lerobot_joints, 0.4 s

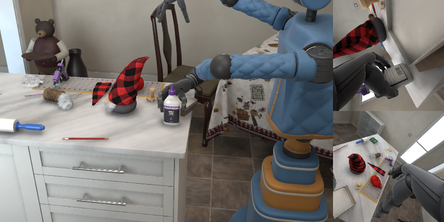R joints 110 20 -70 79 68 -98 55, 591 -91 1271, 0 0 -100, 100 0 0, 96, tips 17 -13 122, 29 106 124, 6 107 125, -18 107 121. L joints 93 6 -116 84 37 -114 55, 562 173 984, 0 93 -38, -100 0 0, 63, tips 17 -7 123, 27 -86 125, 6 -86 125, -16 -87 121. Torso joints 385. Camera 414 1531 1715, 11 -87 -48, -99 -13 1
{"right_j1.pos": 110.3, "right_j2.pos": 19.7, "right_j3.pos": -69.7, "right_j4.pos": 79.4, "right_j5.pos": 68.0, "right_j6.pos": -98.4, "right_j7.pos": 54.6, "right_grip.pos": 100, "right_thumb_x.pos": 16.8, "right_thumb_y.pos": -12.7, "right_thumb_z.pos": 121.9, "right_index_x.pos": 29.1, "right_index_y.pos": 105.9, "right_index_z.pos": 123.5, "right_middle_x.pos": 5.6, "right_middle_y.pos": 107.0, "right_middle_z.pos": 124.6, "right_ring_x.pos": -18.0, "right_ring_y.pos": 106.8, "right_ring_z.pos": 121.1, "left_j1.pos": 92.8, "left_j2.pos": 5.8, "left_j3.pos": -116.3, "left_j4.pos": 84.4, "left_j5.pos": 37.3, "left_j6.pos": -113.9, "left_j7.pos": 54.5, "left_grip.pos": 65, "left_thumb_x.pos": 17.1, "left_thumb_y.pos": -6.7, "left_thumb_z.pos": 123.5, "left_index_x.pos": 27.2, "left_index_y.pos": -86.2, "left_index_z.pos": 124.7, "left_middle_x.pos": 5.6, "left_middle_y.pos": -85.9, "left_middle_z.pos": 124.6, "left_ring_x.pos": -16.1, "left_ring_y.pos": -86.5, "left_ring_z.pos": 120.6, "t1.pos": 384.8}

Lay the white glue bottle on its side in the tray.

{"right_j1.pos": 110.3, "right_j2.pos": 19.7, "right_j3.pos": -69.7, "right_j4.pos": 79.4, "right_j5.pos": 68.0, "right_j6.pos": -98.4, "right_j7.pos": 54.6, "right_grip.pos": 100, "right_thumb_x.pos": 16.8, "right_thumb_y.pos": -12.7, "right_thumb_z.pos": 121.9, "right_index_x.pos": 29.1, "right_index_y.pos": 105.9, "right_index_z.pos": 123.5, "right_middle_x.pos": 5.6, "right_middle_y.pos": 107.0, "right_middle_z.pos": 124.6, "right_ring_x.pos": -18.0, "right_ring_y.pos": 106.8, "right_ring_z.pos": 121.1, "left_j1.pos": 92.8, "left_j2.pos": 5.8, "left_j3.pos": -116.4, "left_j4.pos": 84.3, "left_j5.pos": 37.3, "left_j6.pos": -113.8, "left_j7.pos": 54.5, "left_grip.pos": 46, "left_thumb_x.pos": 18.8, "left_thumb_y.pos": -38.0, "left_thumb_z.pos": 119.5, "left_index_x.pos": 26.0, "left_index_y.pos": -68.5, "left_index_z.pos": 123.7, "left_middle_x.pos": 5.6, "left_middle_y.pos": -77.7, "left_middle_z.pos": 123.6, "left_ring_x.pos": -16.1, "left_ring_y.pos": -80.7, "left_ring_z.pos": 120.6, "t1.pos": 384.8}
